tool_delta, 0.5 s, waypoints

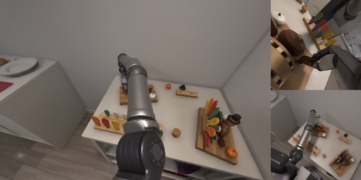R -62 515 527, -3 100 -4, 12 -4 -99, 1, tips 13 33 105, 20 46 105, 5 46 106, -9 36 47. Base. Head -78 45. Camera 1456, 0 71 71, 100 0 0

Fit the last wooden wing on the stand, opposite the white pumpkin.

R500500519500500500499t502517493i498491496m499492496r500500500 B500500500
